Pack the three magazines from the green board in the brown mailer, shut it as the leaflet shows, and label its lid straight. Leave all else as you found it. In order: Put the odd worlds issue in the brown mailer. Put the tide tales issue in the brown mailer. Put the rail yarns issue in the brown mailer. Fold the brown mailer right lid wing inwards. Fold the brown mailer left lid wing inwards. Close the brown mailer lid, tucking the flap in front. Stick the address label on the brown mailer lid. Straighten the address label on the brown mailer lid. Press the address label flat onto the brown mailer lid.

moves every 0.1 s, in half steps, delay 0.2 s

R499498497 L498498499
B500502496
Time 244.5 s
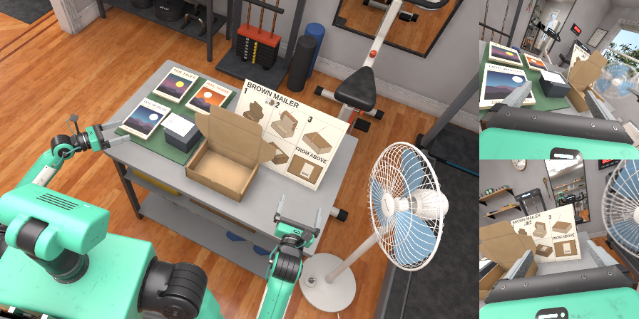C556 R564745374530508595595509469110e526808262 L410759451588507546546466418110e306804369

L499498497 B501507486
B503515472
B505522458
B507527446
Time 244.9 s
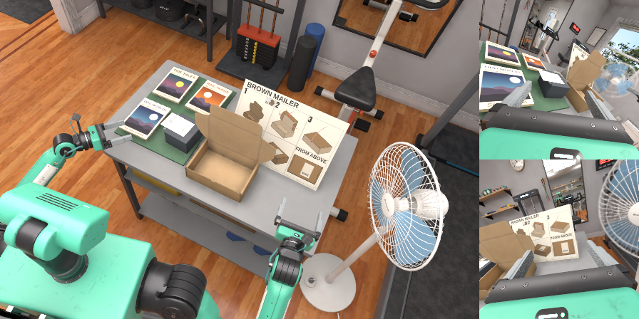C556 R565745368534508594593509465110e521808258 L415759451590507543542466416110e307804375

B508531438
B509535431
B510537427
B510537426
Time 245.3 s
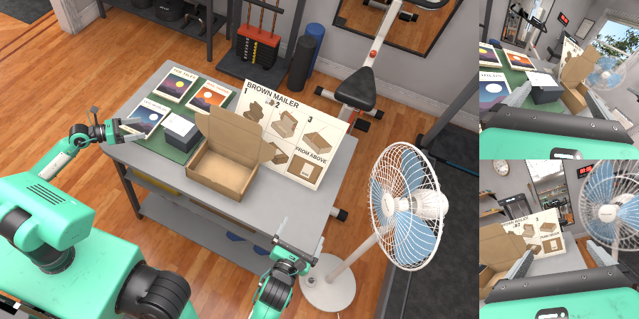C556 R563745346551508586586509449110e501808246 L431759455596507525526466410110e311804399

B509536428
B508533434
B507529442
B506524452
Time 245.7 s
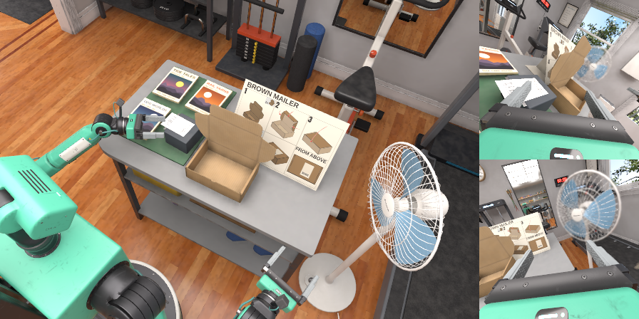C556 R557745324566508575574509434110e481808238 L448759456600507507509465407110e318804420

B504518465
B503511479
hold
hold
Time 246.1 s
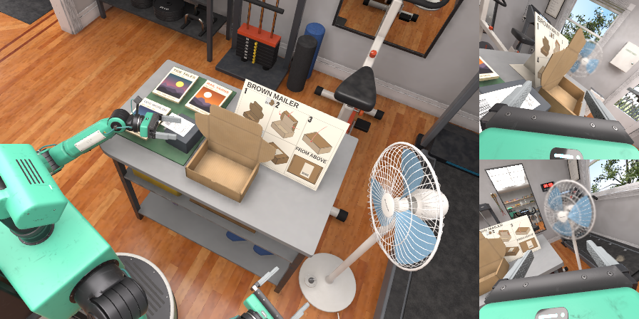C556 R551745309575508565565508424110e460808233 L460759455600507493496465406110e329804440

hold
R498498499
hold
hold
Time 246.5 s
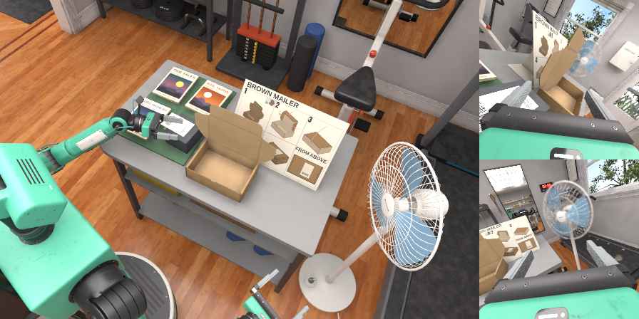C556 R551745309575508565565509424110e460808233 L460759454600507493496466406110e329804440

hold
L467498520486498503500
L434500542470494507500
L420500550464494509500
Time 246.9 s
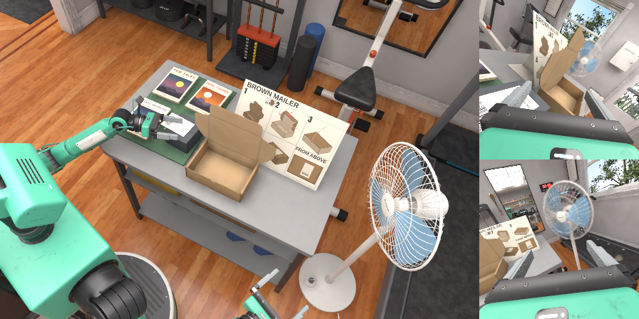C556 R551745309575508565565509424110e460808234 L458759456599508494497462408110e326803440

L420500550464494509500
L423500549466494510500
L424500547466494510500
L424500547466494510500
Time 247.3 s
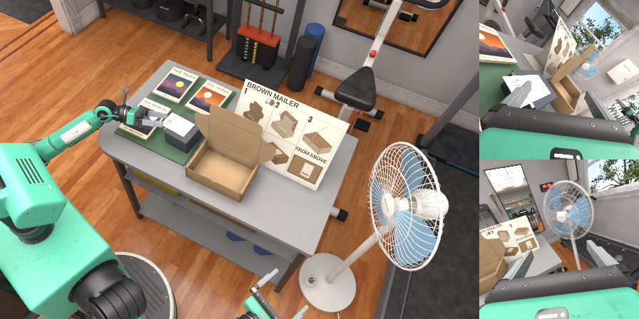C556 R551745309575508565565509424110e460808233 L441760467599513495505439421110e311797439

L423500549464494509500
L421502548464494509500e453478488
L422502546466494510500e458478488
L424500547466494510500e460474492
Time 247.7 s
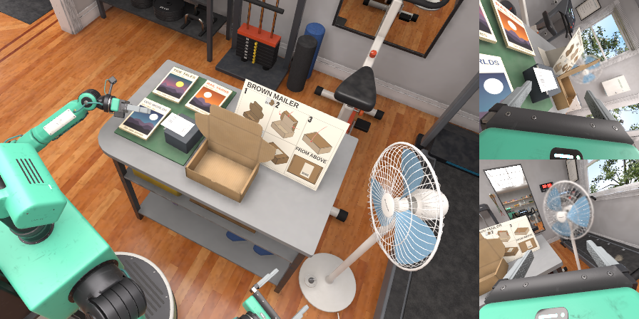C556 R551745309575508565565509424110e460808233 L424760477598519495513421441110e299791437

L424500547466494510500e464472494
L424500547464494509500e465474495
L426504544466494510500e469474497
L435512545465494511500e477476500
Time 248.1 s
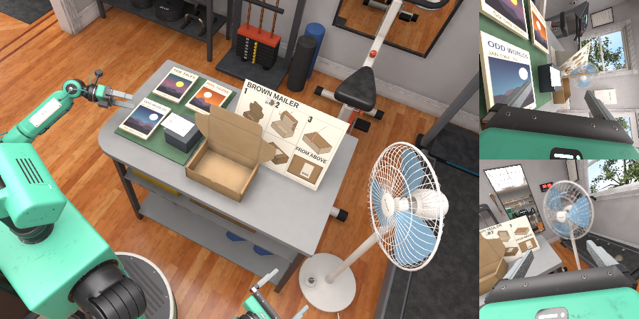C556 R551745309575508565565509424110e460808234 L408760488597524494521409464110e291786435

L453522546466494510500
L487546544467494508500
L518562539471494508500
L520544521484496507500
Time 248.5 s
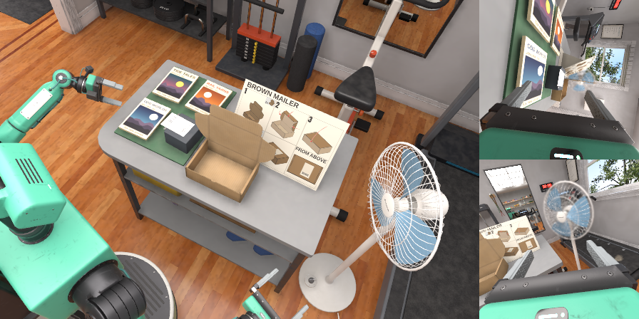C556 R551745309575508565565509424110e460808234 L399766498595529491528405490110e289782437

L509516505
L499500497
hold
hold
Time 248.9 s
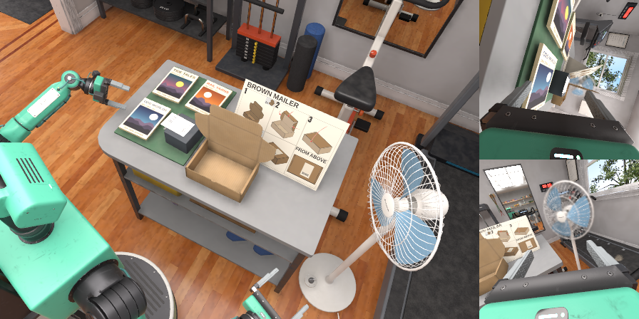C556 R551745309575508565565509424110e460808234 L401772501595531491531405497110e291782439

hold
hold
L499496497
hold
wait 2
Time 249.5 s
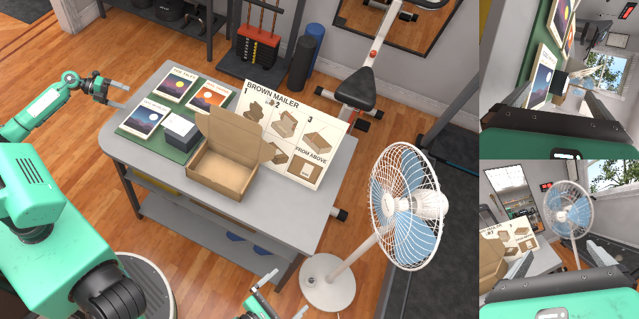C556 R551745309575508565565509424110e460808234 L401772501595531491531405497110e291782439

L508516495498500487500
L515534491498500480500
L515538491498500485500
L511526493500500493500
L506514494
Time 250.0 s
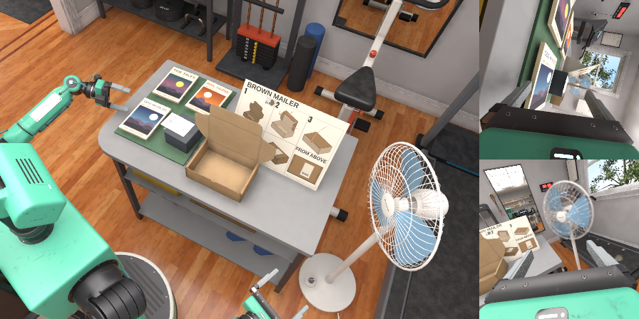C556 R551745309575508565565509424110e460808234 L403777500597523491523403498110e294790435

hold
L502504497
hold
L503504495
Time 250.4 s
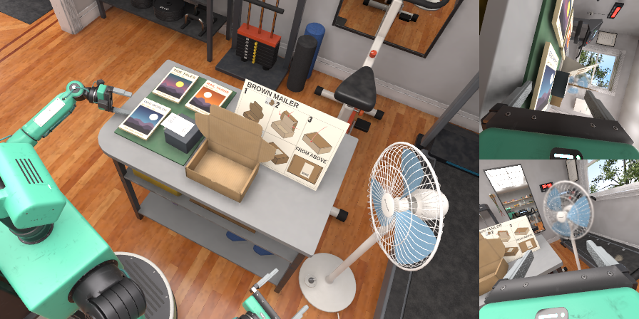C556 R551745309575508565565509424110e460808234 L404779500597521491521402497109e295791434

L509502494
L515498491
L522498488
L523496486500502500486
L520486486511502509500
L517472487519502519473
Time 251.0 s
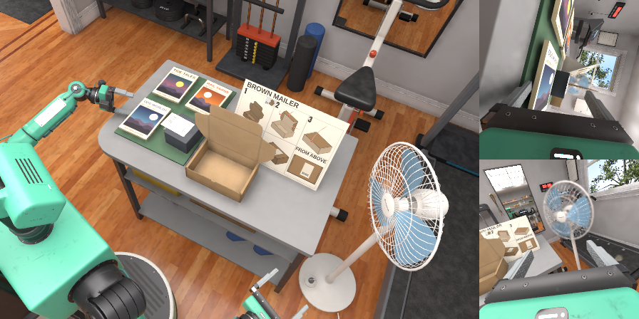C556 R551745309575508565565509424110e460808234 L407779498597522491521402498110e296791435

L516462486522502525500
L518466485522502530487
L520470486521502531500
L522474488518502532489e508438547
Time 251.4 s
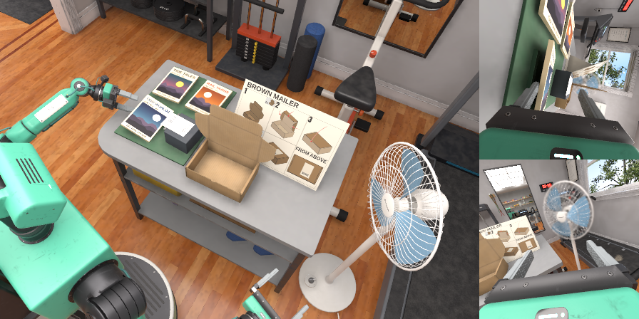C556 R551745309575508565565509424110e460808234 L412774495593537493536408484073e293778443

L524476487516500531500
L526478485516500531492
L524480484515500533500
L526480485515502533492
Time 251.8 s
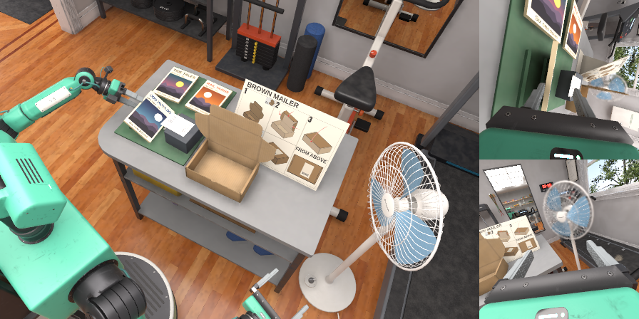C556 R551745309575508565565509424110e460808234 L417769493581558499556422473051e296766453

L527482486515502533500
L527484486516500531494
L528486484516500531500
L529488483517500534495
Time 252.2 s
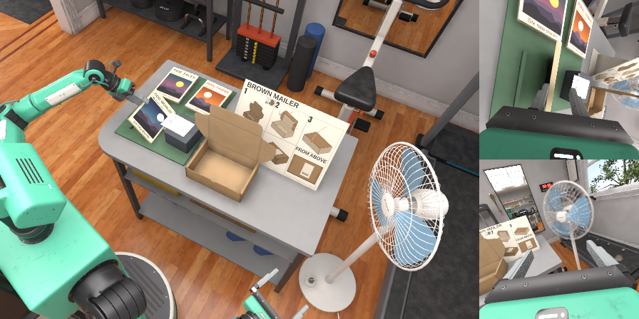C556 R551745309575508565565509424110e460808234 L421766491567574505571439466042e305764460

L530488481517500534500
L531490484514500530500
L524502491509500520500
L514516499505500510488
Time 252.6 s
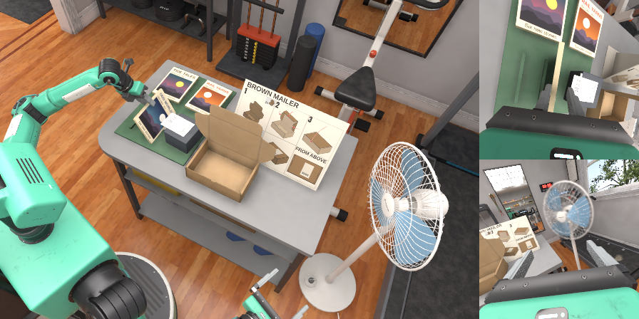C556 R551745309575508565565509424110e460808234 L428763487544588517584465459032e327760469

L502516501502502504500
L494506501502502504480
L492500502
L492498502
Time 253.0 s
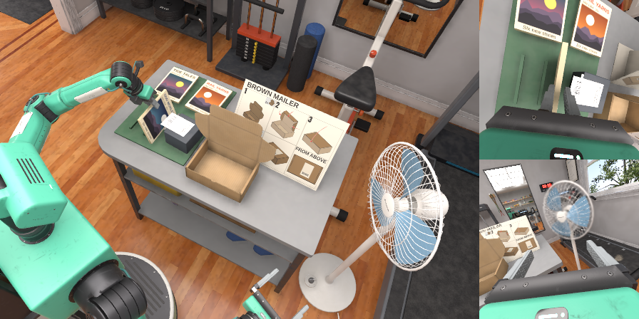C556 R551745309575508565565509424110e460808234 L431766487537591520587473458012e330761469

L492498502
hold
hold
hold
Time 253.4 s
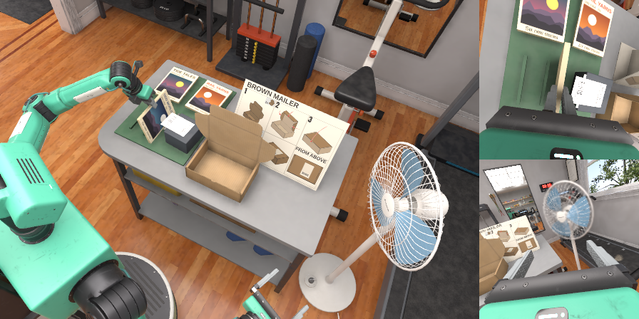C556 R551745309575508565565509424110e460808233 L430766488537591520587474458011e329760469

R504506528492488498500 L494454501
R508514559482476496500 L489412503
R511518570479470496500 L488390500500502500500e516444519
R512518568479470496500 L489396491503506499500e500424519
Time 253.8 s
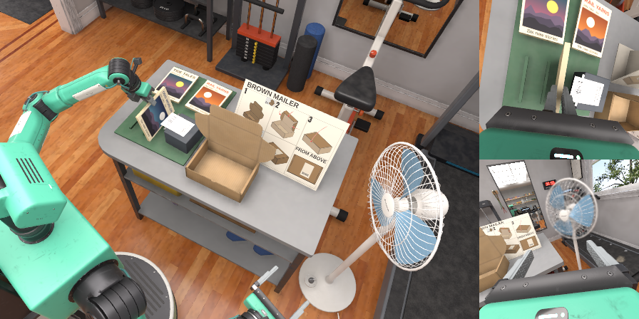C556 R552746315570511571571503430110e465805231 L429757488537591520587474458011e331757471

R510516567477470495500 L489416472506516501500e492428514
R508516568477470495500 L492442453511528502500e484444507
R508516568479470496500 L496470441512534503500e485458502
R508518568479470496500 L497486440511534505500
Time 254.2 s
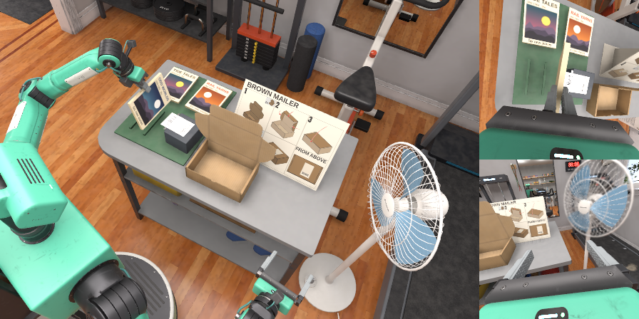C556 R555751330553522582585490448110e480794226 L427740483538590520581478446011e330742474

R509518566477470495500 L500496439511534505500
R510516567477470495500 L504498439512534503500
R509516566479470496500 L514498443511532502500
R507516565479470496500 L525500445510532504500
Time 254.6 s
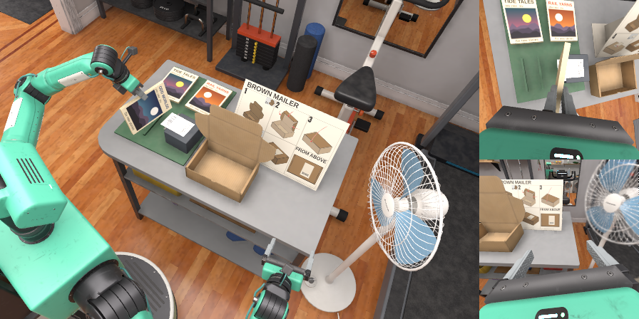C556 R557755345535535587594480471110e497779226 L427738470540590519566486426011e330739474

R507516561480472495500 L533500450511532505500
R507514558482474496500e571396522 L539500456510530504500
R507512549483478497500e559428534 L540500461508528502500
R509510539486482496500e541494551 L539500470508524502500
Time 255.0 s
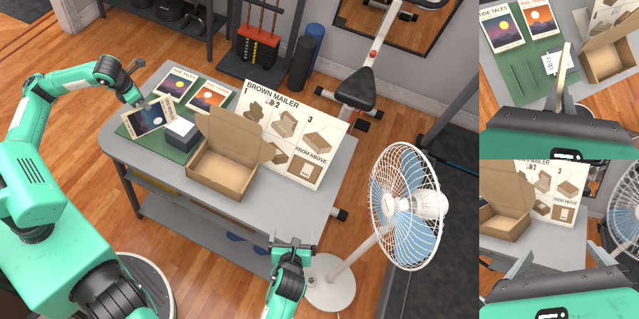C556 R559760359517548586597475494110e513758229 L435739459541590516547495412011e339739475

R506510536486482496500e533546569 L538500472509522501500
R500508531489484498500e524548564 L547502470509524501500
R497500517 L563504466510528504500
L580504462511532505500
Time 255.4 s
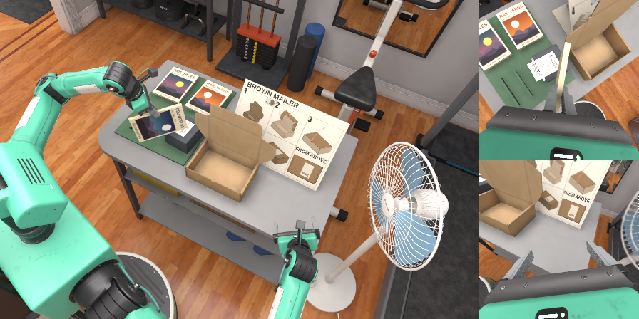C556 R561762367507556583596473510110e520762241 L444740453542590514530501405011e349739476

L587502462512534503500
L593502463512534500500
L594504466511532502500
L595504467512532503500
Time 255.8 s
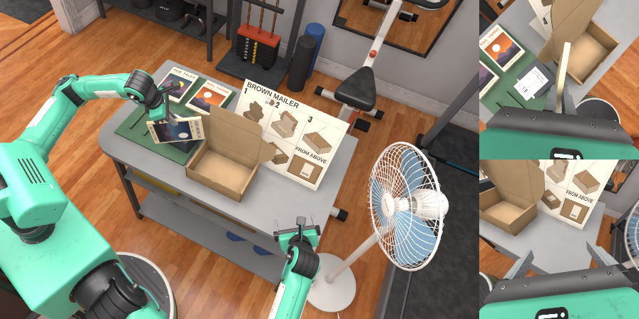C556 R561762367507556582596473510110e521762242 L463741445542590511505510401011e368738474

L596504465512534503500
L595504467512534503500
L595504467512534503500
L595504467513534501500
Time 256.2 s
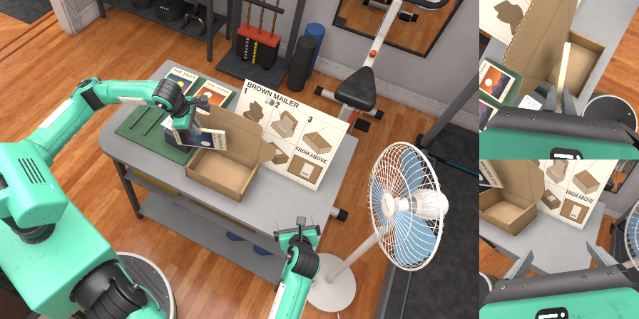C556 R561762367507556583596473510110e521762242 L485742438542591509480518404011e388735468

L595504467513532501500
L571502476509526501500
L533500488
L504496500501502498500
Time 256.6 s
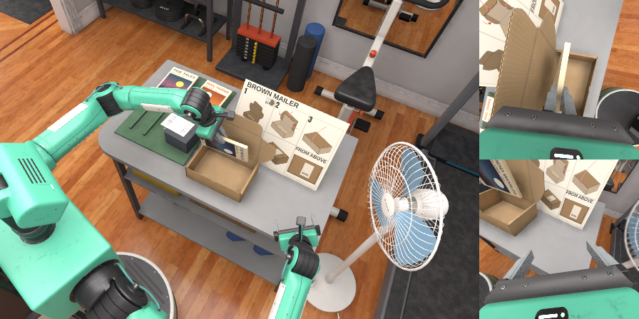C556 R561762367507556583596473510110e521762242 L503744432541591507460525412011e401731461

hold
hold
hold
hold
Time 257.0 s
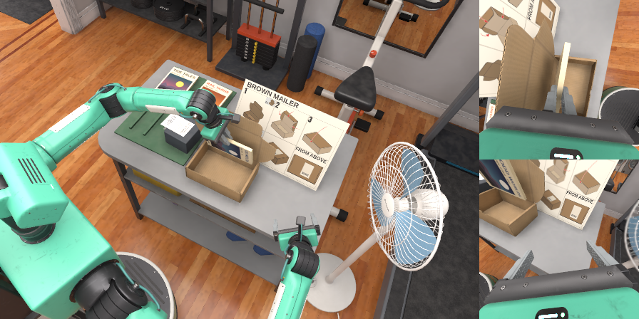C556 R561762367507556583596473510110e521762242 L505744431542591507457526413011e404731459

R497496498 L494496501
hold
hold
L496498500
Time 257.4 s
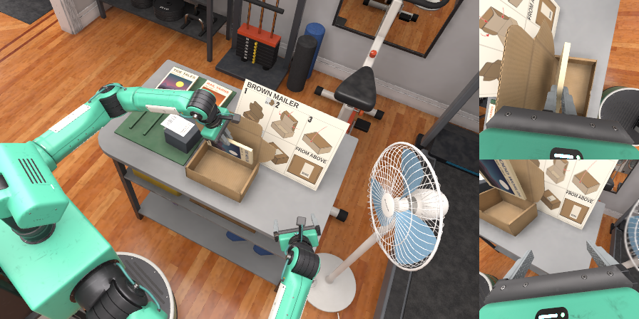C556 R561762367507556583596473510110e521762242 L505744431542591507457526413011e404731459

hold
L496504500503500499500
L494532501509500496500
L494564501515502491500
L493582503519502488500
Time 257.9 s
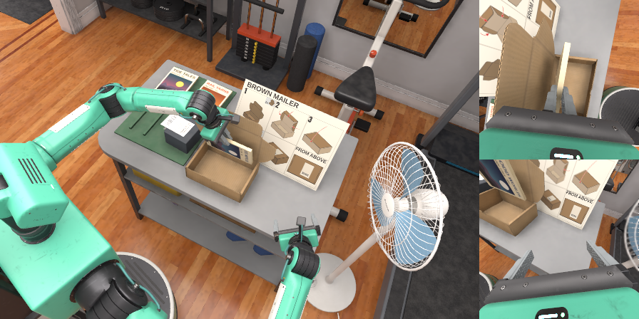C556 R561762367507556583596473510110e521762242 L505747432543590509458529414011e403732460

L493580503519502488500
L493564503514500492500
L494546501510500495500
L499532502508500495500
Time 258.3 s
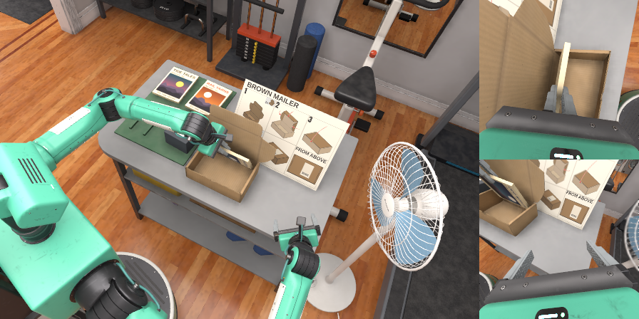C556 R561762367507556583596473510110e521762242 L504764432549585520460543419011e398741462

L497526501507500497500
L491520492507500497500
L486518480507500497510
L483524473504500498509
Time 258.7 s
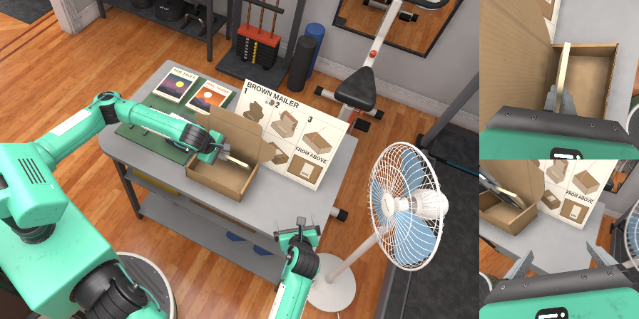C556 R561762367507556583596473510110e521762242 L504770432551582525461548422011e397744462

L484534472500500500510
L485538474
L486538477497500501506
L487536483494500501500
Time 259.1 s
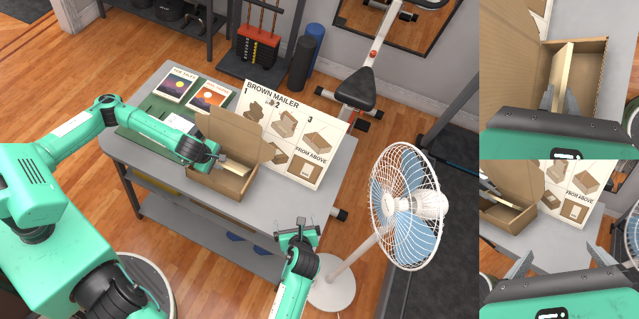C556 R561762367507556583596473510110e521762242 L501777426552581527461550423024e397748462

L492534490488500504509
L496528495479500511500
L499518502473500514510
L501512506469500516500
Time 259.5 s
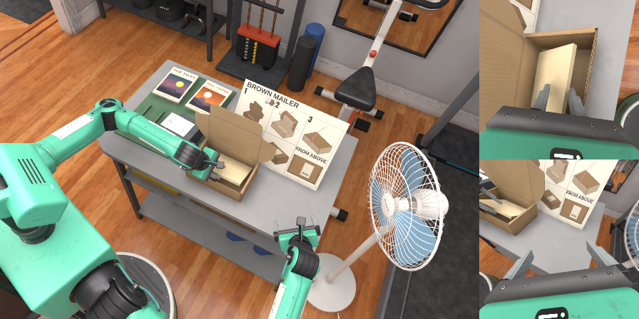C556 R561762367507556583596473510110e521762242 L500784424550584521460544420037e396752461

L502514508469500516514
L503518514471500513500
L504522517474500512525
L500526519477500511500
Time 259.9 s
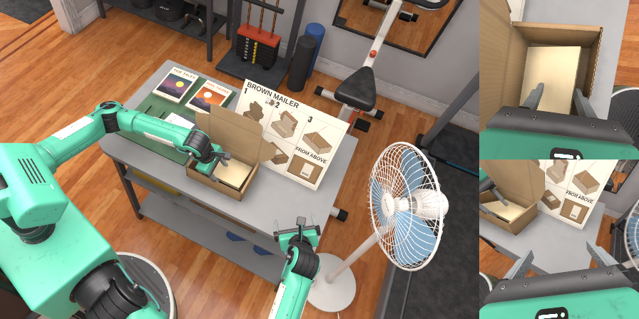C556 R561762367507556583596473510110e521762242 L501788426538592498456517412062e396755460

L499530513480500509500
L498522508488500504500
L498506503496500502500
hold
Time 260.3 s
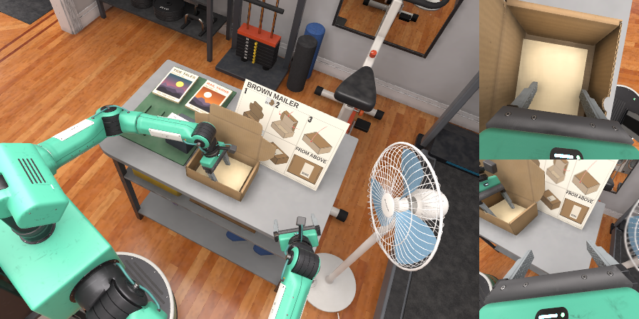C556 R561762367507556583596473510110e521762242 L501793428532593484455501411087e396759459

hold
L487478506
L478448510
L469418512
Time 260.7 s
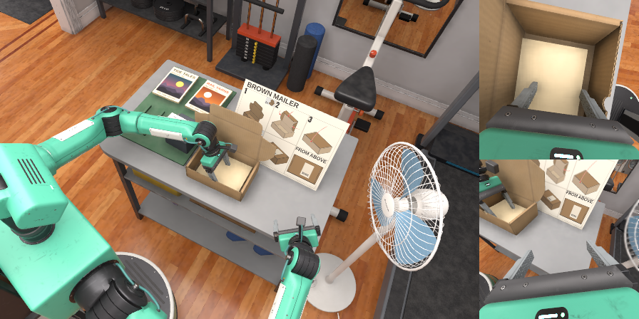C556 R561762367507556583596473510110e521762242 L501792429531594484455500411087e396758459

L460408511500498500500e481468519
L447408514494494499500
L433420518488488497500
L424430521484484495500
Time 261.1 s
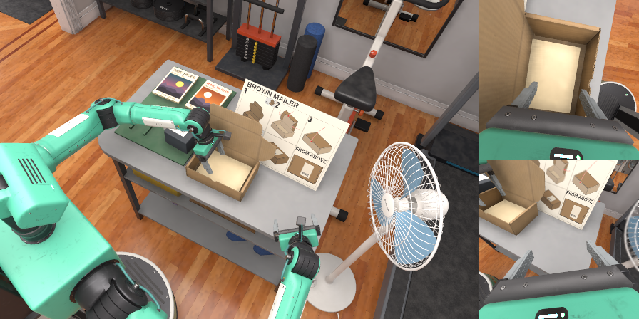C556 R561762367507556583596473510110e521762242 L492774432532593484457499410087e390751464

L415440523482480496504
L413450527477478495500
L414460534475476494506
L418470539474474493500
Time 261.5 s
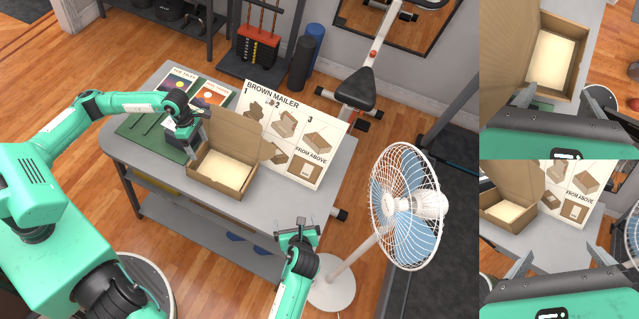C556 R561762367507556583596473510110e521762242 L475761437539589477470489405091e373750471

L423478542474474493505
L428484545474474493500
L431486547474474493504
L435490552475474494500
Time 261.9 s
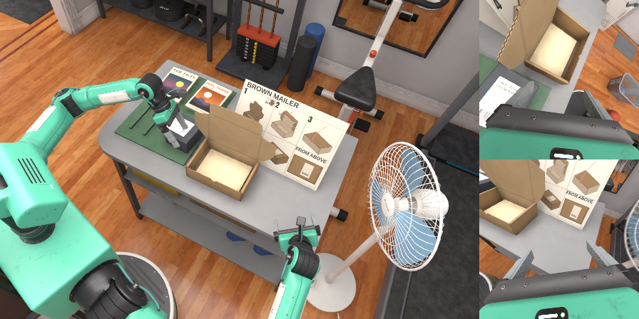C556 R561762367507556583596473510110e521762242 L459756445549582469487472405100e351754473

L438492556475474494503
L442494563475476492500
L448496574475476492500
L453500581475474494500
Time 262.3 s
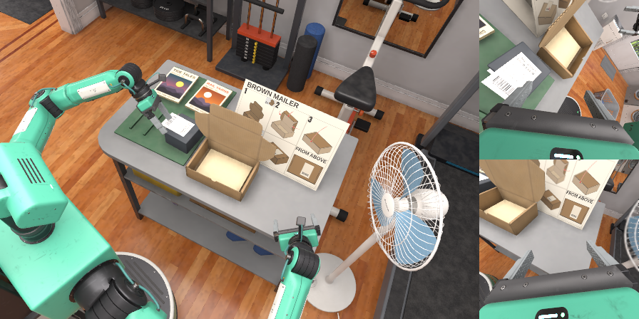C556 R561762367507556583596473510110e521762242 L446754457559573465503454411107e331756471

L457502589475474494503
L466504594476474493500
L470506599478476494500
L473508601478476494500
